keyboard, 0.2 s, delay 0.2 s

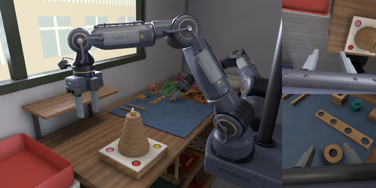R 232 537 1470, -71 70 -8, -11 0 99, 68. L -172 281 632, 1 100 0, 56 0 83, 50. Base. Camera 591, 0 34 94, 100 0 0

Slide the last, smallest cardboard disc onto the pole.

-
